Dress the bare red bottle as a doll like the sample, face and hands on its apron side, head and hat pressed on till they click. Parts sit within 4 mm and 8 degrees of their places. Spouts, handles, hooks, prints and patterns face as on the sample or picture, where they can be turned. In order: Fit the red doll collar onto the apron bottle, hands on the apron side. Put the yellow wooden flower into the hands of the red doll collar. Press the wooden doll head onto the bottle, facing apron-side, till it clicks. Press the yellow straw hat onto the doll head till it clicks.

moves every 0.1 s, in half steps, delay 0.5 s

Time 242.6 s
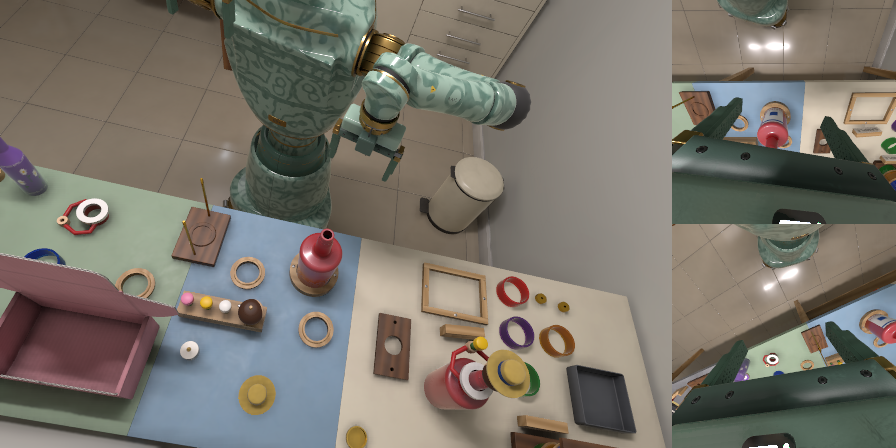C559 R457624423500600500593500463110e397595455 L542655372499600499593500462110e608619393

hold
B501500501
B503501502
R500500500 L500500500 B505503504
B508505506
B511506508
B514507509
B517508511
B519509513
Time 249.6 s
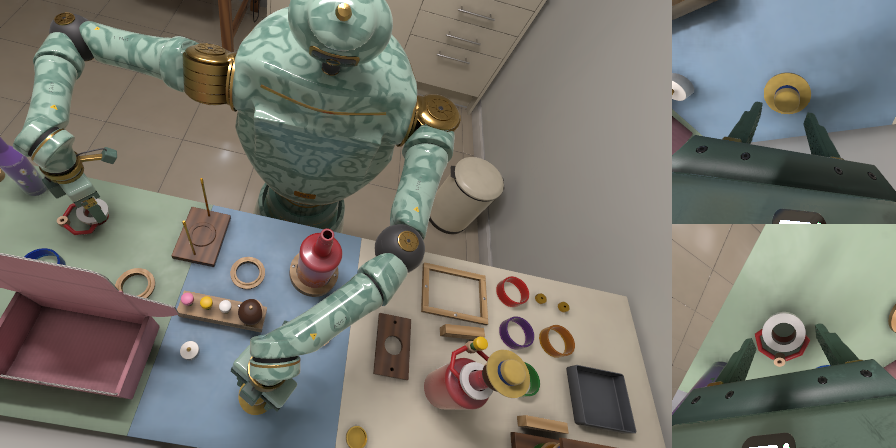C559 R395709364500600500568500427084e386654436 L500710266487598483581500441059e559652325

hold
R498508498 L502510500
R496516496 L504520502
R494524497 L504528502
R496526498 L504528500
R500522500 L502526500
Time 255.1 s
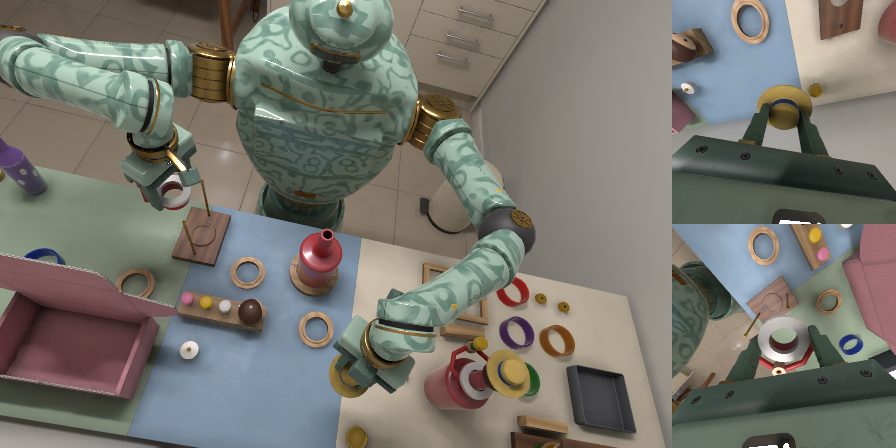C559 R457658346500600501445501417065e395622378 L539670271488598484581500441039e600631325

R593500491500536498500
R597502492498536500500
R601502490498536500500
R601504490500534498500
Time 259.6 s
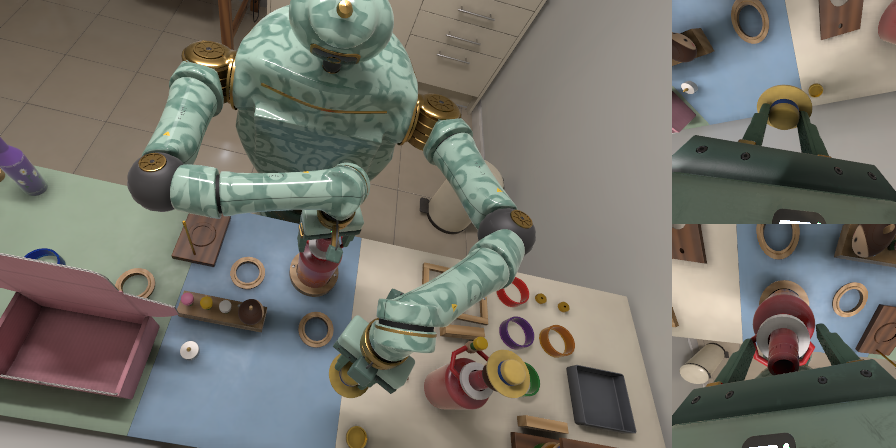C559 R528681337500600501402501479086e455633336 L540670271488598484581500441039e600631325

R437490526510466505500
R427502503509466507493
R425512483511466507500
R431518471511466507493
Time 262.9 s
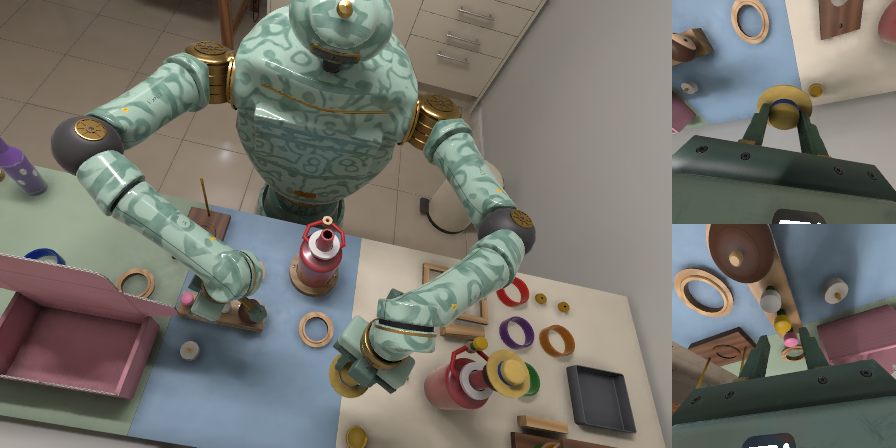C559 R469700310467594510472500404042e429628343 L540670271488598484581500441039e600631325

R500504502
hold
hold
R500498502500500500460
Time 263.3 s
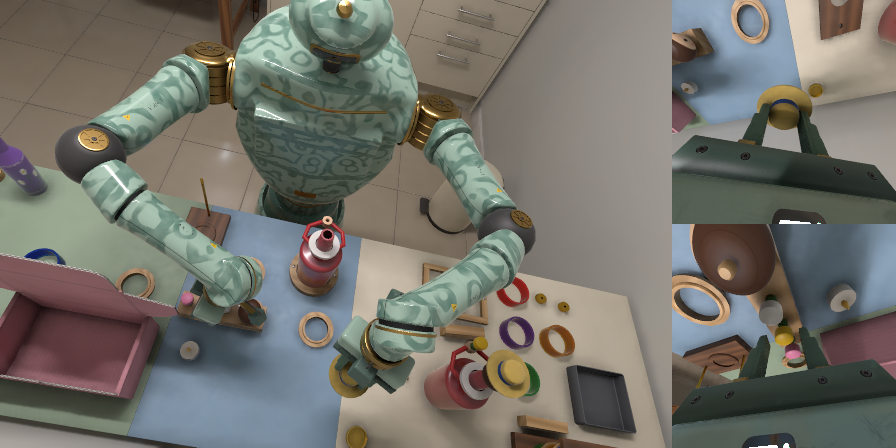C559 R468706310467594510472500404042e429631343 L540670271488598484581500441039e600631325

R500498502500500500460
R500500500500500500460
hold
hold
hold
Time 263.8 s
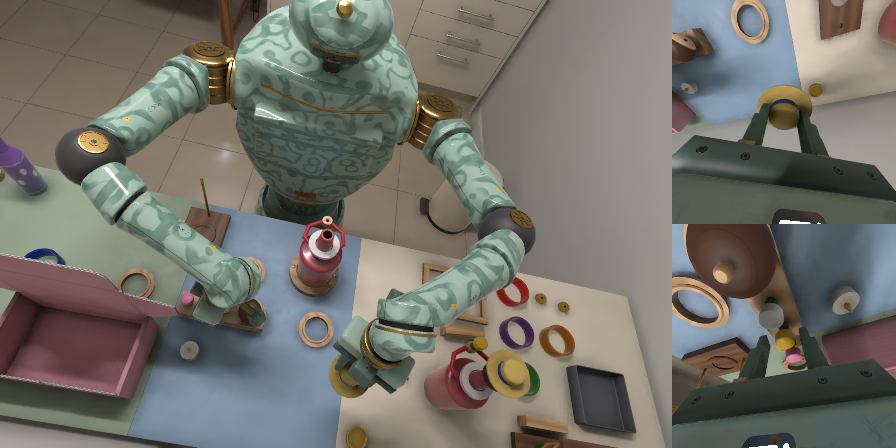C559 R468707310467594510472500404042e429632343 L540670271488598484581500441039e600631325

hold
hold
R500484502
R500466502
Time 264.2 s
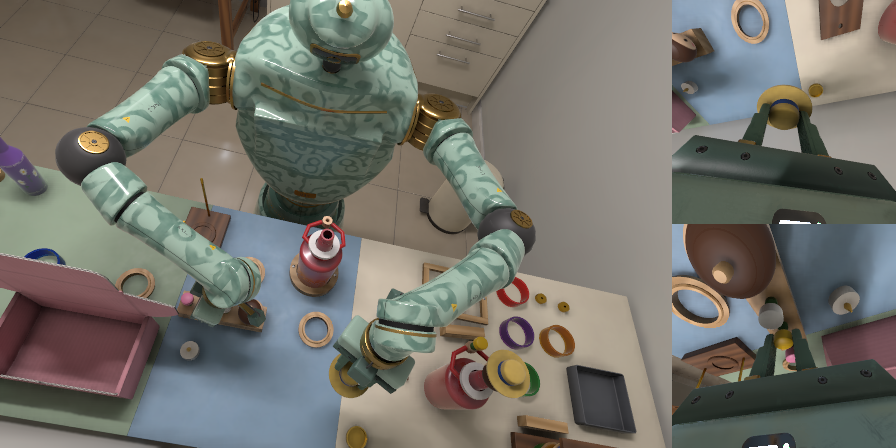C559 R468707310467594510472501404023e429632343 L540670271488598484581500441039e600631325

R500452502
R502444502e497472508
R507442509
R514440519500498502500
R526436539500496502500
R537432556500494500500
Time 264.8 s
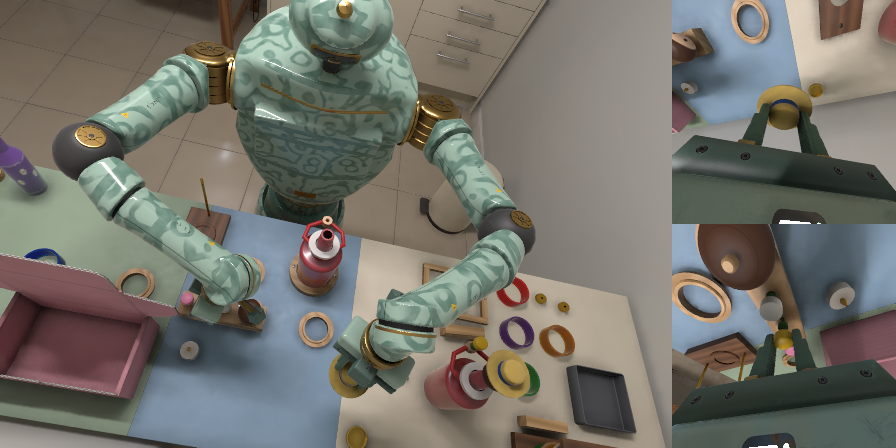C559 R468701310468594510472500404023e428628344 L540670271488598484581500441039e600631325

R544430565502494500500
R550432567502496500500
R556434568500494500500
R562436566500494500500
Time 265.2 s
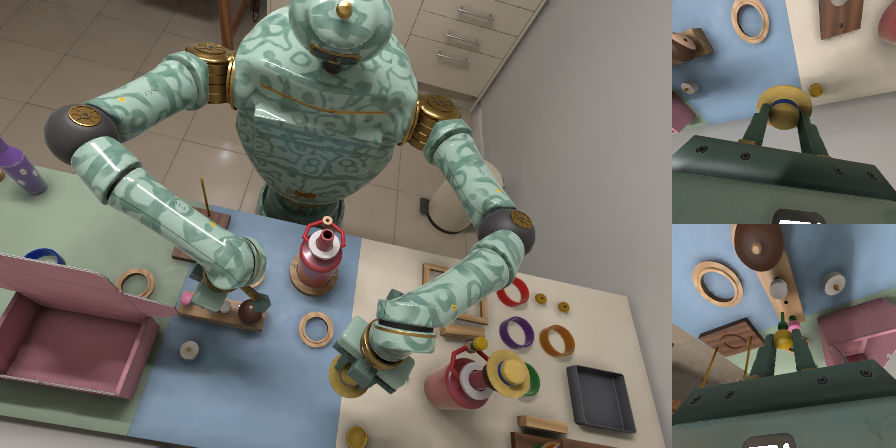C559 R472687314467594509474500404023e429620346 L539670271488598484581500441039e600631325

R568442565502494500500
R576450564502494500500
R585462559502494500500
R591474551502494498500
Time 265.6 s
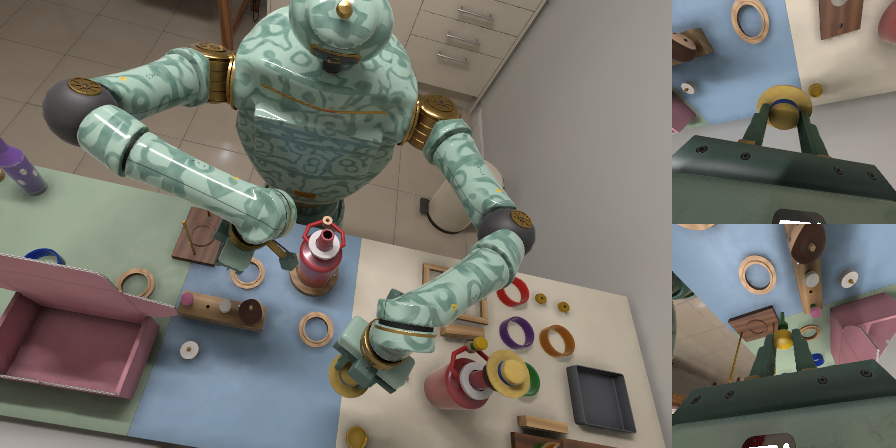C559 R482673328467594507478499402023e433611348 L540670271488598484581500441039e600631325

R598486546500494498500
R601498540500494498500e596510487
R597508534500494498500
R586512527500496498500
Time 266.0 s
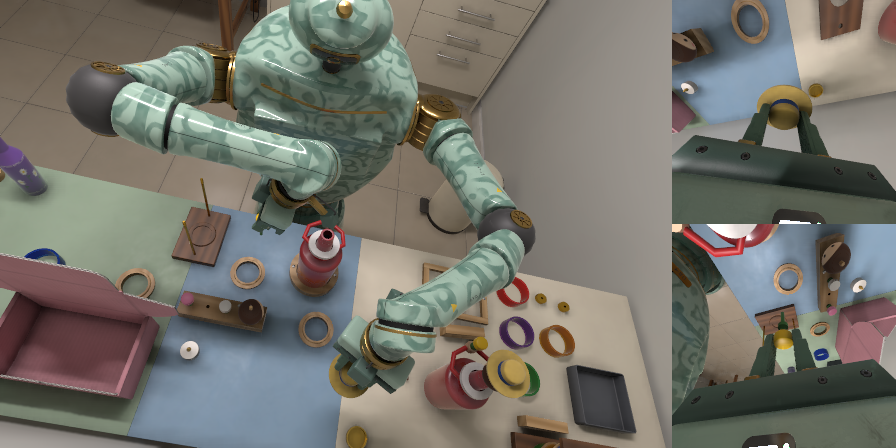C559 R499662342466594505483500401023e446604348 L539670271488598484581500441039e600631325

R564512518
R545510513500498498500
R523506506
hold
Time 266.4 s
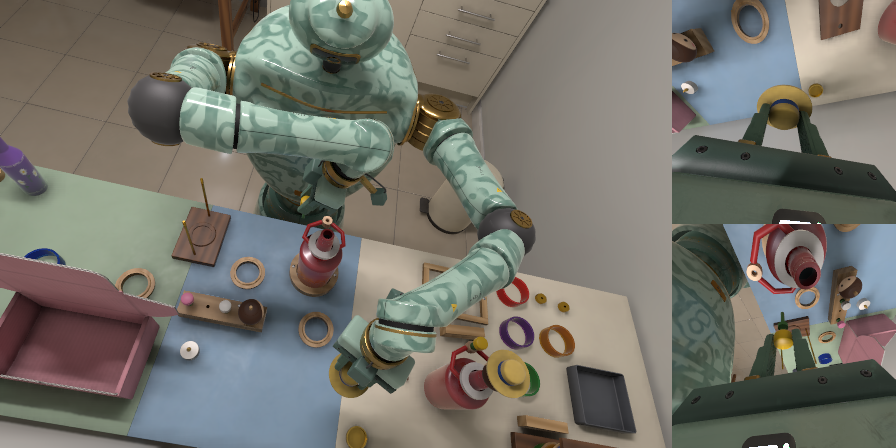C559 R520661351466594504488500401023e466605346 L540670271488598484581500441039e600631325

hold
hold
hold
R498512502504500502500
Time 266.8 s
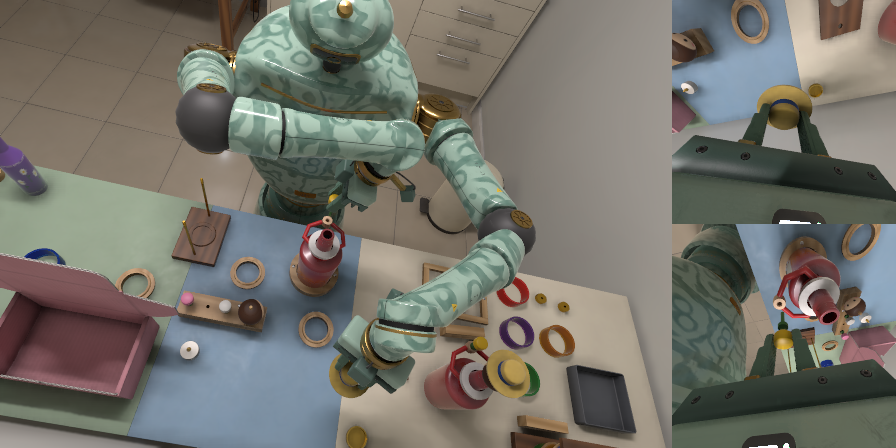C559 R530663353466594504489500401023e476606346 L540670271488598484581500441039e600631325

R494524503508500503500
R494526503506500501500
R496522502504500500500
R500518502
R502516502
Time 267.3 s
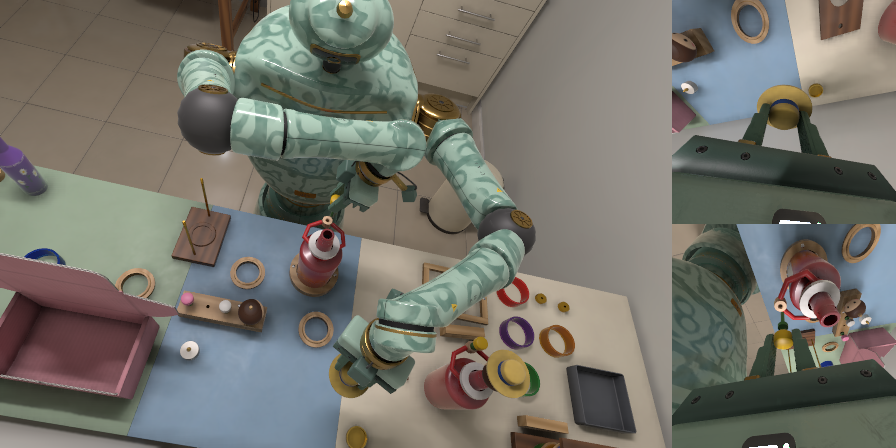C559 R530663353466594504489500401023e476607346 L540670271488598484581500441039e600631325

hold
hold
hold
R500506500
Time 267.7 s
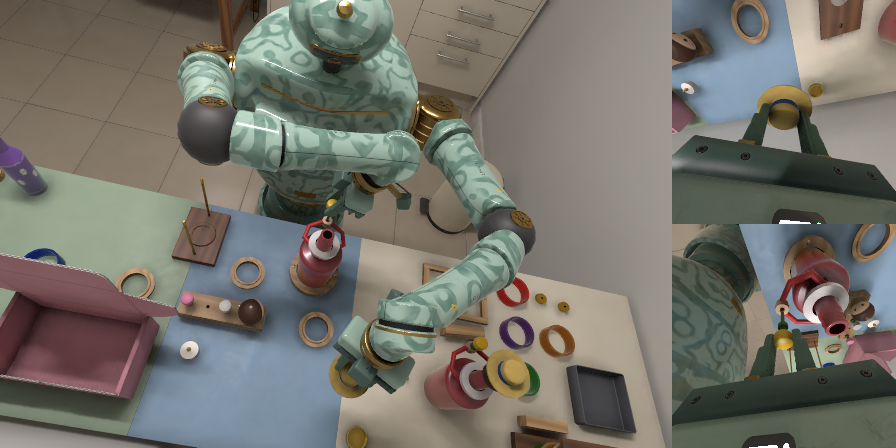C559 R529669354465593508489505401023e476611344 L540670271488598484581500441039e600631325

R500514500
R500518502
R500516502
R500516504
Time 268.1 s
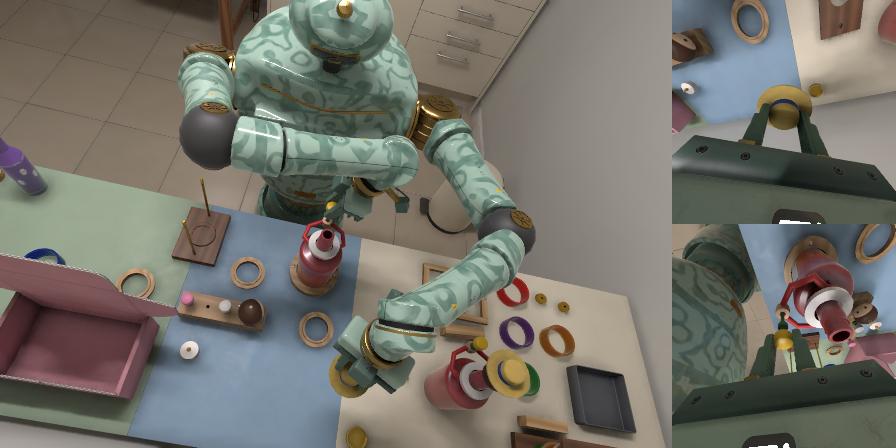C559 R529670354465593508489505401023e476612344 L540670271488598484581500441039e600631325

R500514504
R500512500
R498510498
hold
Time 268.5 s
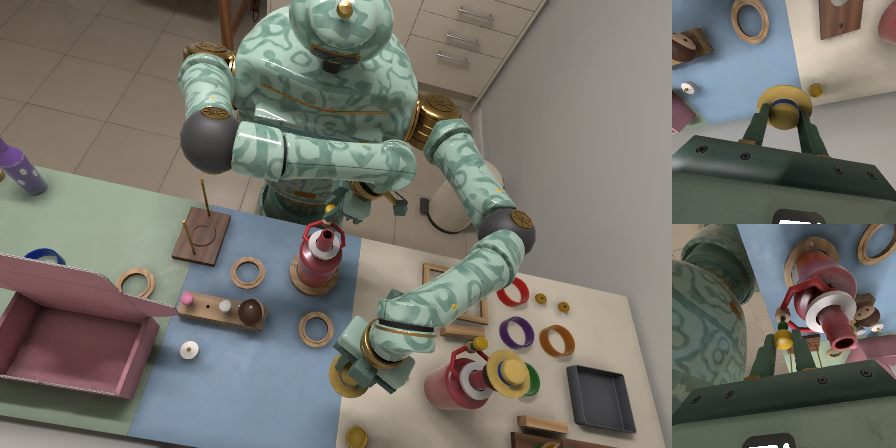C559 R529674354465593508489505401023e476614343 L540670271488598484581500441039e600631325

R500500500500500500519
hold
hold
R500500502
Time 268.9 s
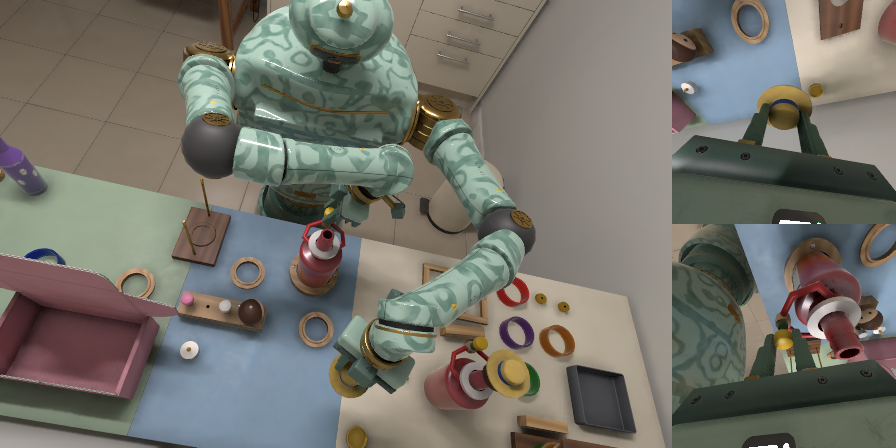C559 R529677353465593508489505401023e476616342 L540670271488598484581500441039e600631325

hold
hold
hold
R500484502
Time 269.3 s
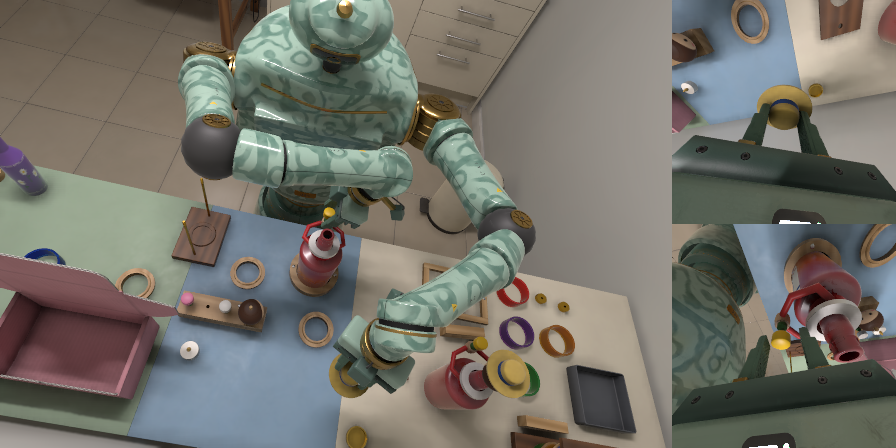C559 R529677353465593508489505401042e476616342 L540670271488598484581500441039e600631325

R496468500
R480458494498500496500
R459456486499502494500
R432466477497502490500e412486497
R415482467497502488503e390502495
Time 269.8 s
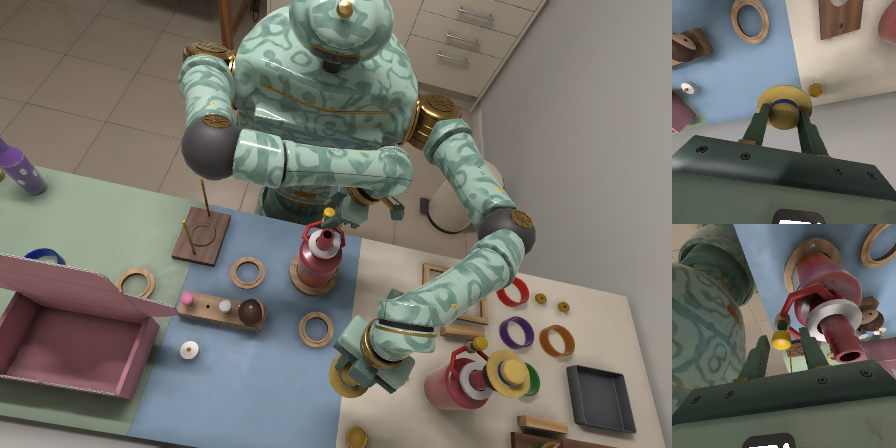C559 R529676353465593508489505401042e476615342 L540670271488598484581500441039e600631325

R414500453497502488500
R422512440497502486510
R437526427495502485500
R452538421495502485508
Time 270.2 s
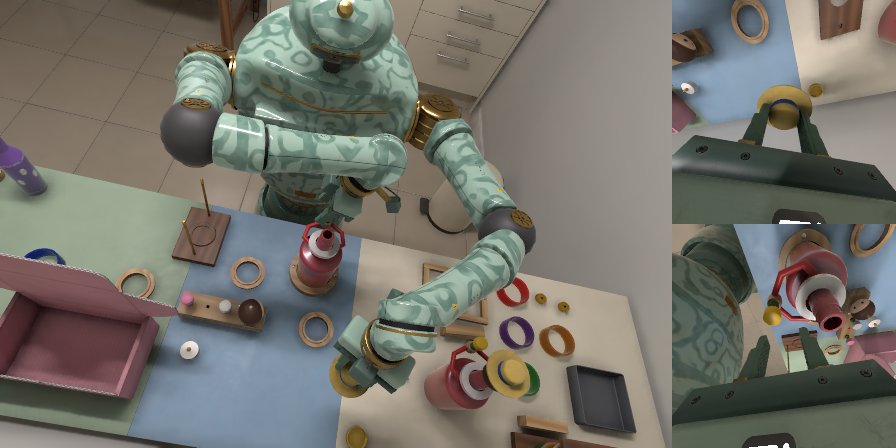C559 R520668350470595507489504401042e464610343 L540670271488598484581500441039e600631325

R466552418496502483500
R474560421496504483505
R477568425495504487500
R481572428495502489505
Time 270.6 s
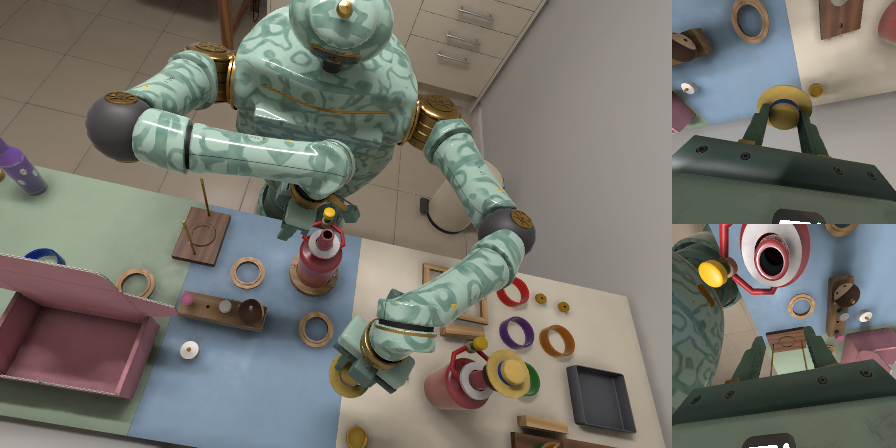C559 R503670337481598505488503401055e442614343 L539670271488598484581500441039e600631325

R484570434495500489500
R488562442495500491500
R492546459497502494500
R497530474498502496500
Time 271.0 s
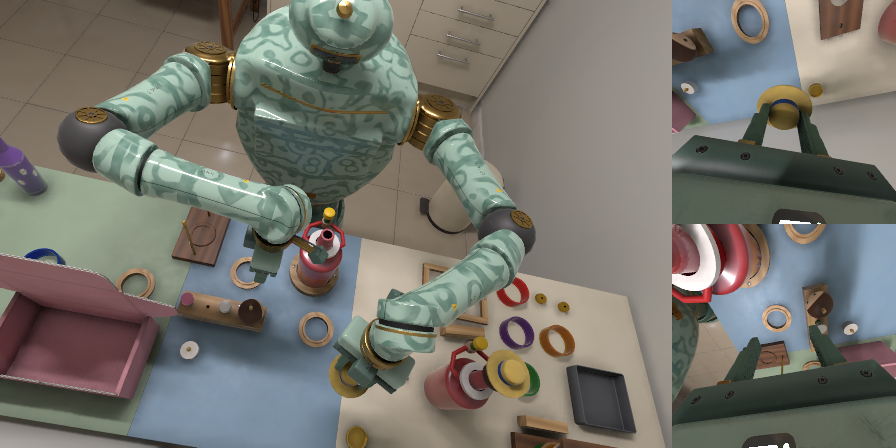C559 R496683320492600503485502401068e432624343 L539670271488598484581500441039e600631325

R499514488498500498500
hold
hold
hold
